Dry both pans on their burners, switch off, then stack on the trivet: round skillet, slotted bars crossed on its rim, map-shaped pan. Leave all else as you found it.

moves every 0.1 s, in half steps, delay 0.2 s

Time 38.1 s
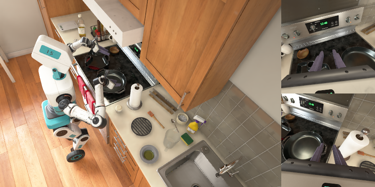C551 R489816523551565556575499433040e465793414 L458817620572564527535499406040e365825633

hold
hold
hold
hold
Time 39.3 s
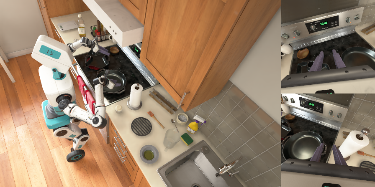C551 R489816523551565556575499433040e465793414 L458817620572564527535499406040e365825633

hold
hold
hold
hold
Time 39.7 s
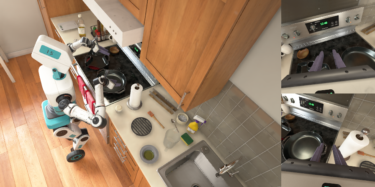C551 R489816523551565556575499433040e465793414 L458817620572564527535499406040e365825633

hold
hold
hold
hold
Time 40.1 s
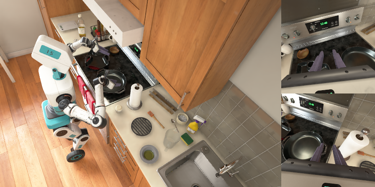C551 R489816523551565556575499433040e465793414 L458817620572564527535499406040e365825633

hold
hold
hold
hold
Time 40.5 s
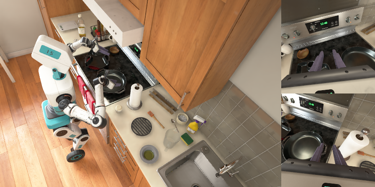C551 R489816523551565556575499433040e465793414 L458817620572564527535499406040e365825633

hold
hold
hold
hold
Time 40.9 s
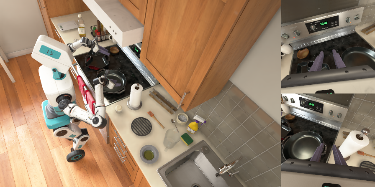C551 R489816523551565556575499433040e465793414 L458817620572564527535499406040e365825633

hold
hold
hold
hold
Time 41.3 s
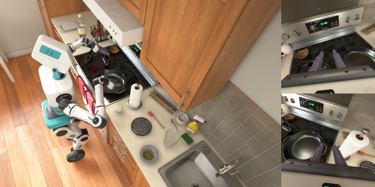C551 R489816523551565556575499433040e465793414 L458817620572564527535499406040e365825633

hold
hold
hold
hold
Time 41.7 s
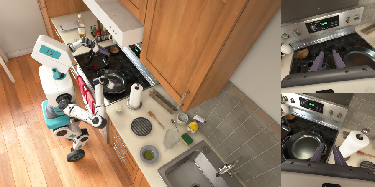C551 R489816523551565556575499433040e465793414 L458817620572564527535499406040e365825633

hold
hold
hold
hold
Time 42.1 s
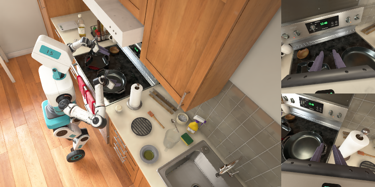C551 R489816523551565556575499433040e465793414 L458817620572564527535499406040e365825633

hold
hold
hold
hold
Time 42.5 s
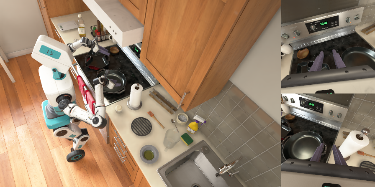C551 R489816523551565556575499433040e465793414 L458817620572564527535499406040e365825633

hold
hold
hold
hold
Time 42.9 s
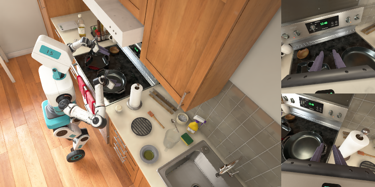C551 R489816523551565556575499433040e465793414 L458817620572564527535499406040e365825633

hold
hold
hold
hold
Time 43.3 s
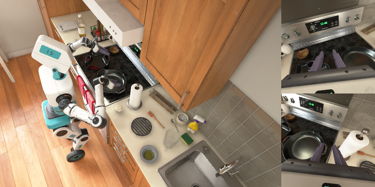C551 R489816523551565556575499433040e465793414 L458817620572564527535499406040e365825633

hold
hold
hold
hold
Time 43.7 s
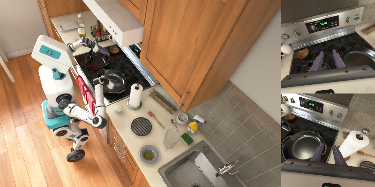C551 R489816523551565556575499433040e465793414 L458817620572564527535499406040e365825633

hold
hold
hold
hold
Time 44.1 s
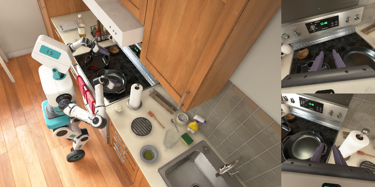C551 R489816523551565556575499433040e465793414 L458817620572564527535499406040e365825633

hold
hold
hold
hold
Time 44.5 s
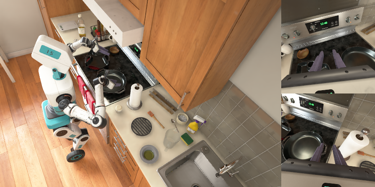C551 R489816523551565556575499433040e465793414 L458817620572564527535499406040e365825633

hold
hold
hold
hold
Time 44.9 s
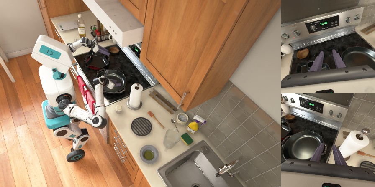C551 R489816523551565556575499433040e465793414 L458817620572564527535499406040e365825633

hold
hold
hold
hold
